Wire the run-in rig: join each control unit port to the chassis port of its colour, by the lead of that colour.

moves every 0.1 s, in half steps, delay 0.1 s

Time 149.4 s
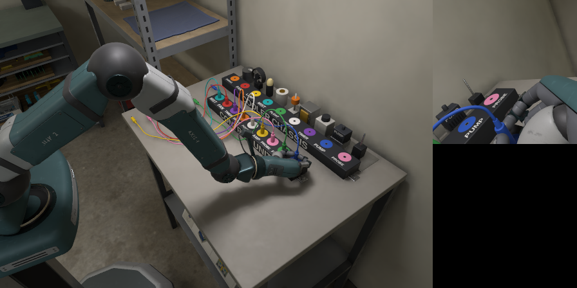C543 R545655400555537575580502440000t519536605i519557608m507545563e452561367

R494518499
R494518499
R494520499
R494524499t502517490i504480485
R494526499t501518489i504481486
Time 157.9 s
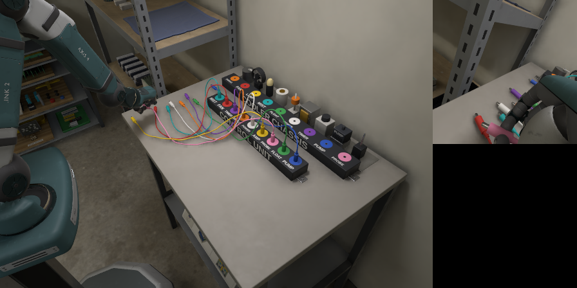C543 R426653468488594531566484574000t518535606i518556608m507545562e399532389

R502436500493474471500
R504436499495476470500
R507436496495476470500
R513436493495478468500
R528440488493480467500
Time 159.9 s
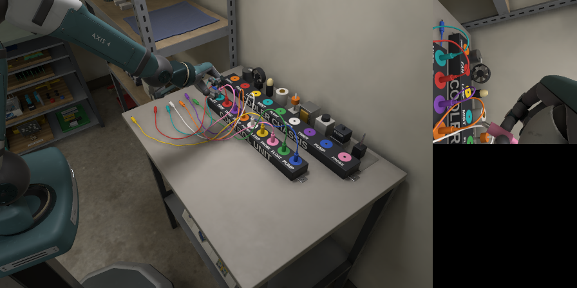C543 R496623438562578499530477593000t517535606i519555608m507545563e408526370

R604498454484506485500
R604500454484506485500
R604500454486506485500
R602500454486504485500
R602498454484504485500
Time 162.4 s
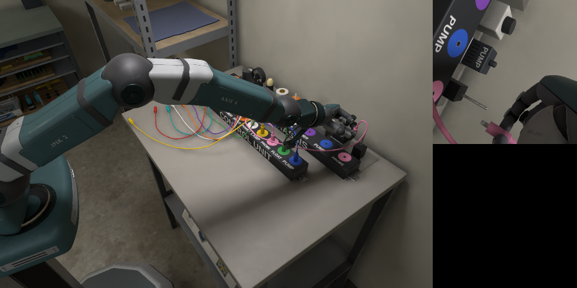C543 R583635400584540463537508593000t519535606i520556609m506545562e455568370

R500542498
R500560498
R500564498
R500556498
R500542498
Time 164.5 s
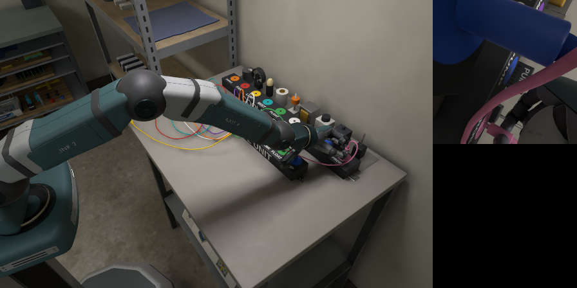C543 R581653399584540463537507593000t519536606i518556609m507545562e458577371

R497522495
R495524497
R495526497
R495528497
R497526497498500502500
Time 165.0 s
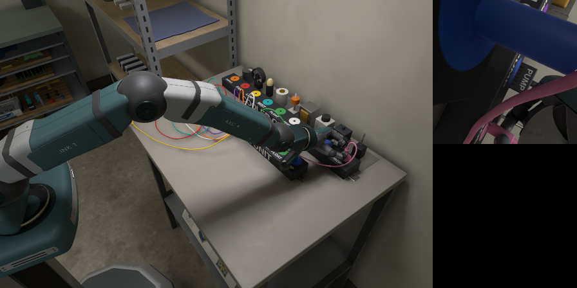C543 R581654399584540463537507593000t518536606i518556609m507545562e459578371

R497528497
hold
hold
R498516498t502516491i504483489
R500506500t500506497i501494497
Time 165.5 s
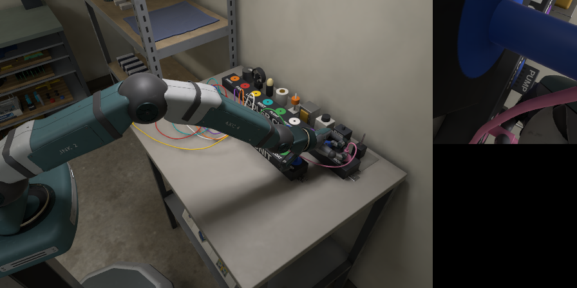C543 R581655399584540463537507593000t518536606i518557609m507545562e459578371

R500504500t500499500i500501500
Rt500497500i500503500
Rt500495500i499505500
Rt500491500i499509499m500499505
Rm500498507
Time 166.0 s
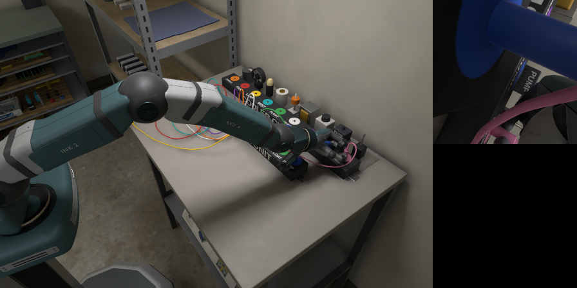C543 R581656399584541463537508593006t517532606i518561609m507545562e459578371

R498496500t500498501i500504499m500498508
R491476504i500500499m500500506
R483452508500498500500t500502500m500501505
R483422508
R487404507t499494500i499506500
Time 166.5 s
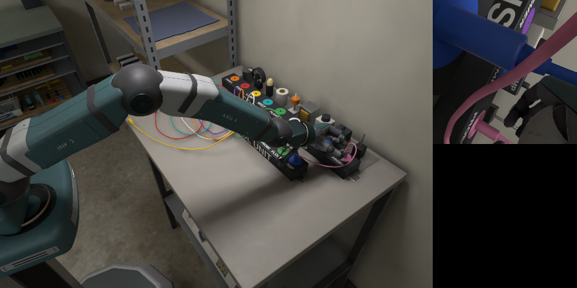C543 R579651400584541464537508593012t517528607i517566608m507543572e457573371

R488398511502500502500t498485505i498517506m500500501
R481408523507500505500t498482513i498523517
R464440549516500509500t501480517i499516516
R449474573523498511500t501488512
R442494587526498515500i500502503
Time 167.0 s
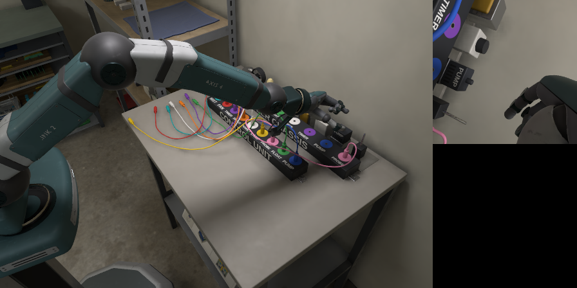C543 R574629406583545467536503593041t516511618i515588623m507544574e449558371

R442498589526498517500t499499501i500502501
R440498589524498517500t498499501
R438498590524498517500
R438496590524498517500t499499500
R440498589522498517500
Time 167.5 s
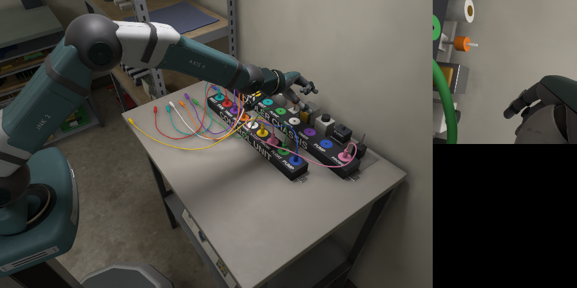C543 R556628431575564481535486593049t515503625i515590626m507544574e442552378

R440498589522498517500
R440498589522500517500
R440498589523500519500
R440498589521500520500
R441498591519498520500
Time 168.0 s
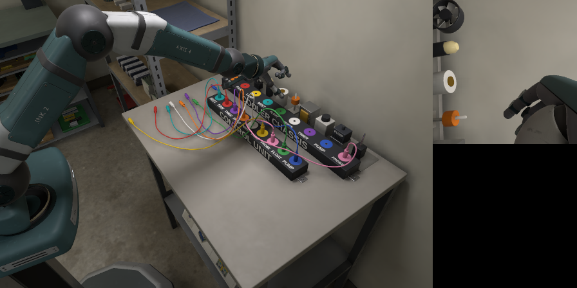C543 R541628454563577496538473589049t515503624i515590626m507544574e436550384

R439498592519498520500
R438498590519500520500
R440498589519500520500
R440498589517500521500
R440500589517500521500
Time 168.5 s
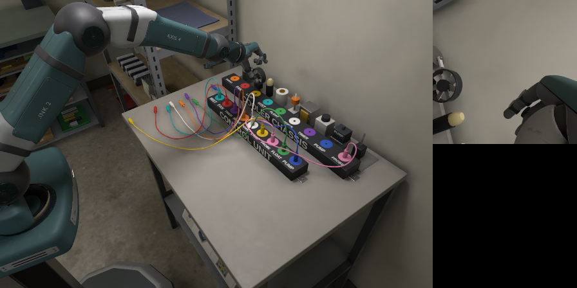C543 R525628478548587510544467584049t515503624i515590626m507544574e431552392

R438504590517500521500
R440512589515500521500
R442524587513500520500
R443536585510498516500
R446550578509498514500
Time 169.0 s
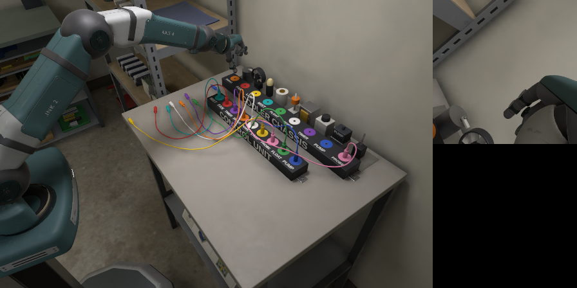C543 R509632501531593521550465579049t515503624i515590626m507544574e428558402

R447560575509498512500
R451564573507496511500
R454562568506496509500
R460554558506496507500
R467542546503498505500
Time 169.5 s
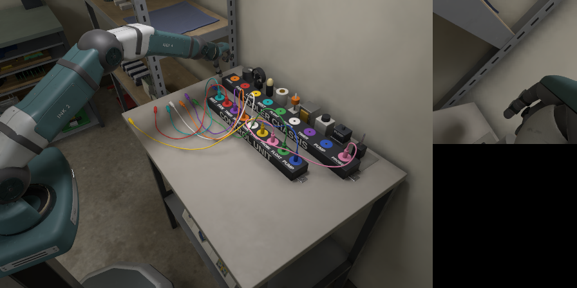C543 R496647519521594527552466578049t515503624i515590626m507544574e427573412

R481522525503498503500
R492508508
R498498500
R500500500500500500500
hold
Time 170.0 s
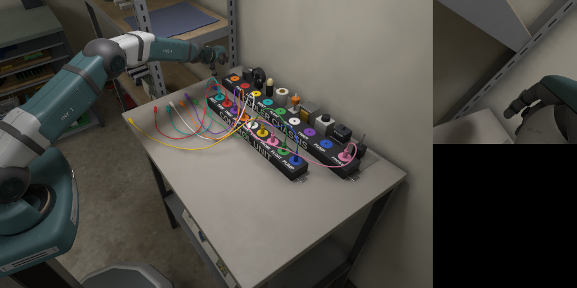C543 R493651524519594529552466578049t515503624i515590626m507544574e426579416

R500502500
R500520498
R500540498
R500550498
R495544497
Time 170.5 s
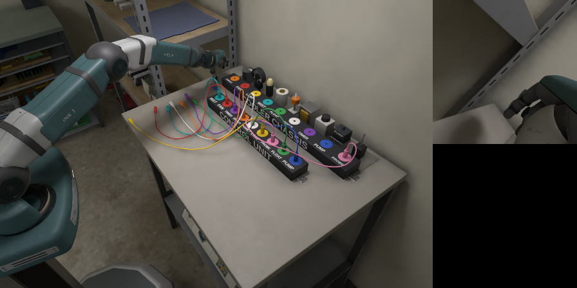C543 R493657524519594528552466578049t515503624i515590626m507544574e426582416

R483528489
R472510484500498500500
R467506479
R468500478500498500500t501496500
R478482484
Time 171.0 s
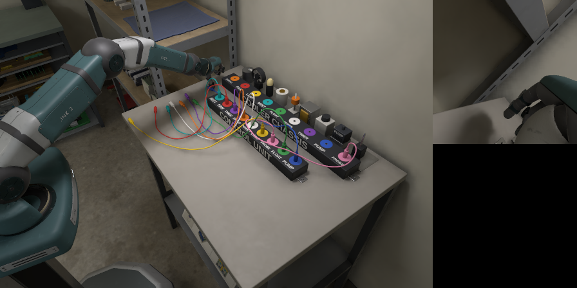C543 R488661521519594529551466579046t514507624i515590626m507544574e425579416

R488462492t501495500
R498446498t501498500
R502446502t500501500
R502466502t500501500
hold
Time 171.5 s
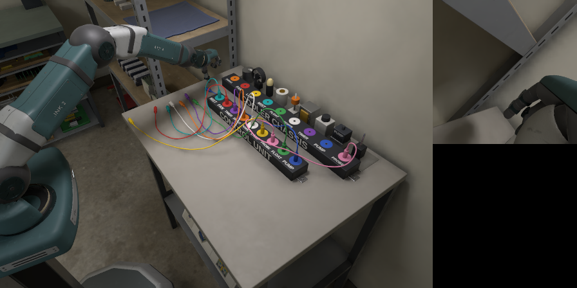C543 R485651519518594529550465579050t515503624i515590626m507544574e423570414

hold
hold
R501500496499502504500t501505496i500493491
R500500492499504506500t501511489i500489484
R500498490500506508500t500511483i501489483
R499498488498506509500t500509485i501491489
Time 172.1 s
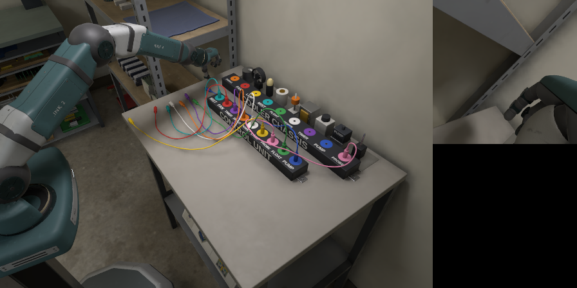C543 R485650519517594528552467579039t516509621i515582618m507544574e423569413

R499500486498506511500t500509491i501491496
R498500484499508513500t501509497i501491499
R498500484499508513500t501511499i501495500
R498498484499508513500t501508500i501495500
R498500484497510513500t499499500i500498499
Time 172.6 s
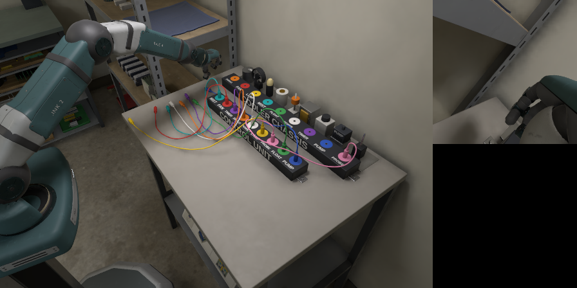C543 R485650515509596527560473575018t517524606i517569608m507544574e423567412

R498500482497510513500t500501498i501492496m500500498
R498500482499510513500t500499500i500498500m500500501
R498500482499510513500t501502500
R498502482497510513500t500502500i500499501m500500501
R498504482497510513500t501510497i502491497m500500497
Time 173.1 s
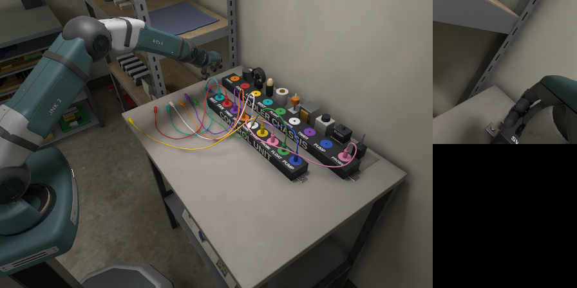C543 R484650511500597525569482570012t517527606i518564607m507543574e423564410

R498508482499510513500t500502499i500498499m499500500
R498510482499510513500t500499501i499503501
R498512484498510511500t500496502m500500502
R498514484498508511500
R499518486498506509500
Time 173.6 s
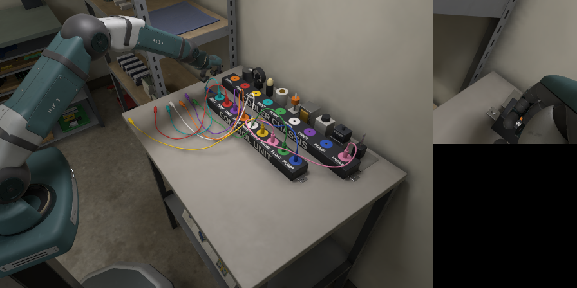C543 R483653506492597523577491563009t517530606i518564607m506543574e423563409

R500522490499504504500
R498524492499504504500
R499522494499504504500
R499512496
hold
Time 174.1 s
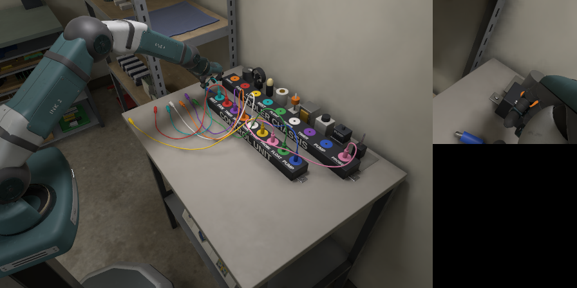C543 R482658504488597523580496560011t518529606i518565607m506543574e424564409

R500500500
hold
R500502502
R494514510500498500500
R488528519
R487542523500496500500
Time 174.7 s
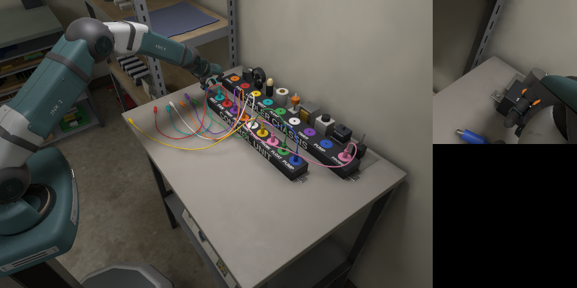C543 R482660504487597523580497560011t518529606i518565607m506543574e424565410

R490544521
R494538510
R497528503
R498514500
hold
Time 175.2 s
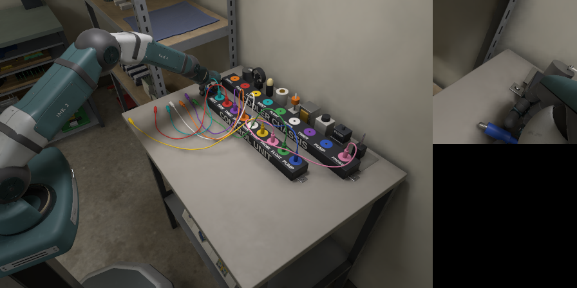C543 R480669508486597522579497562011t518529606i518565607m506543574e425573414

R500506500
Rt500504501i501496501
hold
Rt500504501i501495500
Ri500494500
Rt500502501i500495500
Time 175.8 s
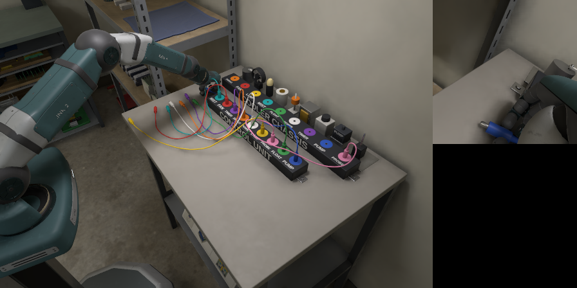C543 R479669508487597522579497561006t518532606i518562608m506543574e425573414

Ri500495500
Rt500501499i501497498
Rt500510495i502490493m500500497
Rt502517490i504484488
Rt502519489i504483488m500500497
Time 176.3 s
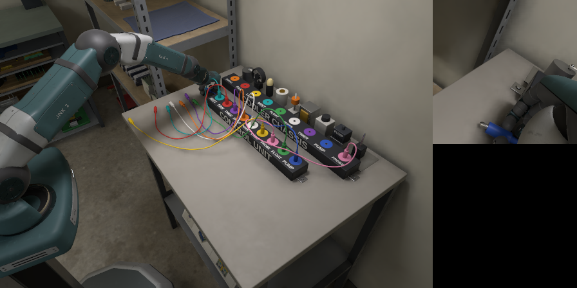C543 R479669508486597522579497561001t518534605i519556607m507543574e425573414

Rt502520489i504482489m500500497
Rm500500497
Rm500500497
Ri504482488m500500497
hold
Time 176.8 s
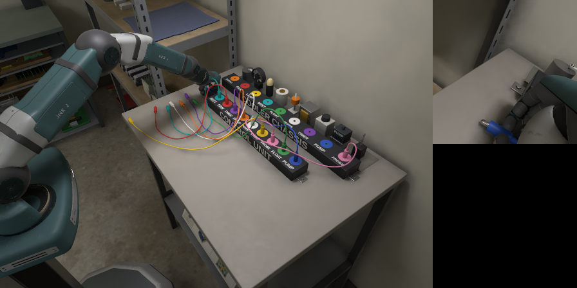C543 R479669508487597523579497561000t519535605i519555607m507544568e425573414

R500502500m500500497
R503486497500498498500
R505466495499496494500m500500497
R505444495497486486500t502518489i504483489
R503432495495478479500t501514492i503486492m500501497
R501428496494474475500t500510495i502490495
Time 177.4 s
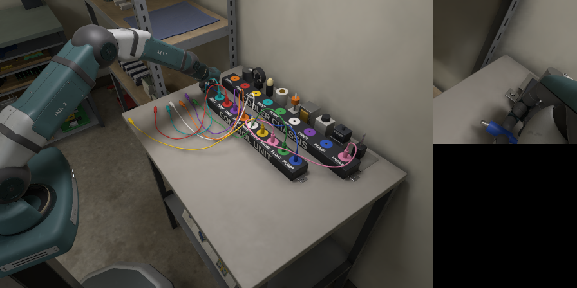C543 R480663507490597521576494565000t518535606i519555607m507544564e424569412

R500426498494472473500t500508496i501492496
R500426498494472473500i502491495m500501499
R499426496492474473500t501509495m500501500
R499428494491474471500
R503428493493474471500
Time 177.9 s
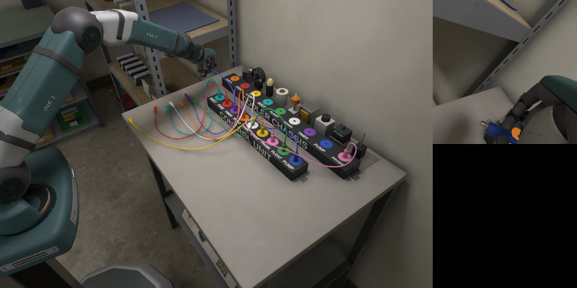C543 R481644506510598515555482582001t518535606i519556608m507545562e420557407

R510432488491476469500
R521438477491478469500
R538448459491482469500
R555460443491488469500
R570476429490494474500
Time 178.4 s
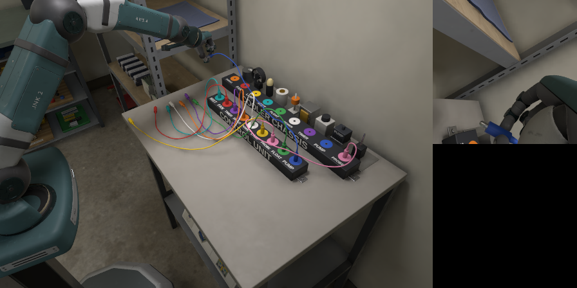C543 R486627501534593513531476592001t518535606i520556608m507546562e417548400

R577490421490498476500
R580498418491500477500
R582500418491502477500
R582500418489502480500
R582500418489504480500
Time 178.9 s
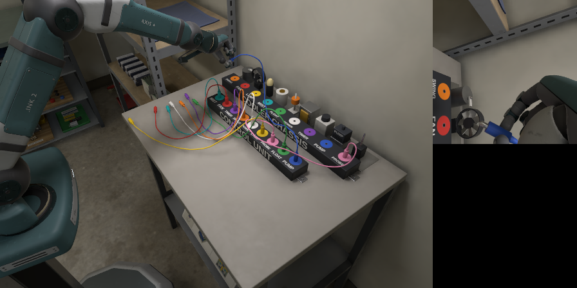C543 R506624481554584506523478595001t518535606i520556608m507546562e421544392

R582498418489504480500
R582498418487504478500
R582500418485504479500
R582500418485504479500
R580500418485504481500
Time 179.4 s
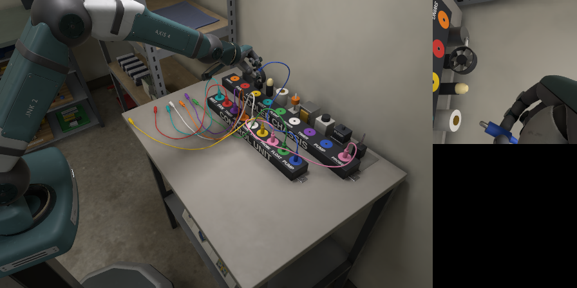C543 R528623461568573496522484596001t518535606i520556608m507546562e428544386

R582500418485504481500
R582498418483504479500
R582500418483504479500
R580500418483504481500t502511494i501490494
R580502418482504484500t502509495i501492495
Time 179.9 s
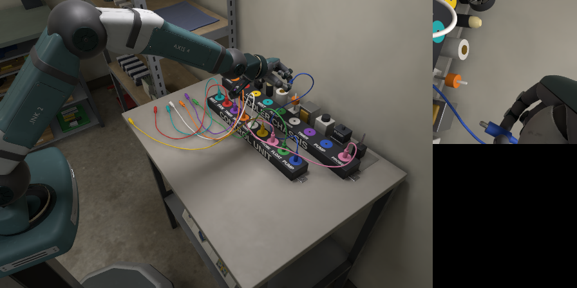C543 R549623440580558484524494597001t518535606i520556608m507546562e436548380

R579508423482504484500
R574518428484504483500t501510494i501491495
R564536436487504487500t501513493i501489493
R551548445490504490500t501515492i501487492
R540552458492504494500t501512493i502489494
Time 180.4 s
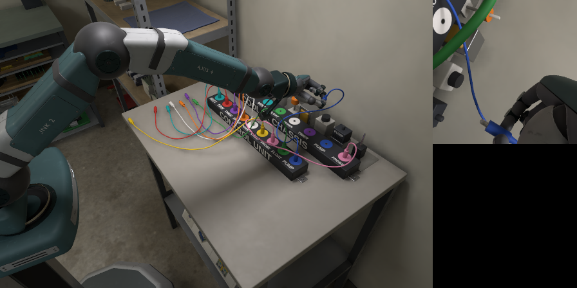C543 R568626421586543473527505596001t519535606i519556608m507546562e446557376

R528546471495502495500t501509495i501492496
R515528484
hold
R500500500500500500500
hold
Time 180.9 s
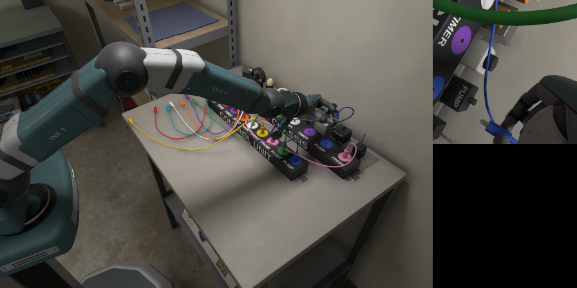C543 R575635414587539470529508595001t519535606i519556608m507546562e451564375

R498504500
R498520500
R498538500
R498556500
R496566501
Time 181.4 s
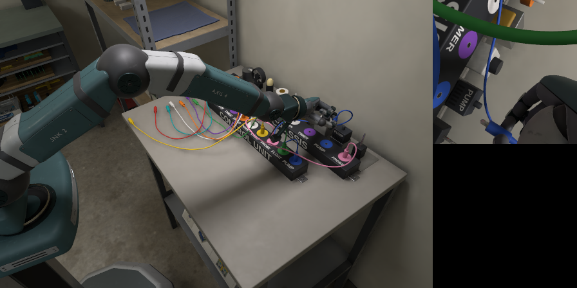C543 R575639414587539470529508595001t519535606i519556608m507546562e452566375

R496556501
R498540500
R500524500
R500514500
R496506499
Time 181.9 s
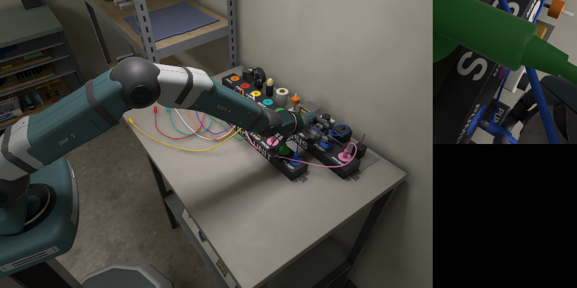C543 R574651414587539470529508595001t519535606i519556608m507546562e455573376

R493502497
R491502498
R491504498
R494506499t501510495i502490495
R498506500t501512493i502488493
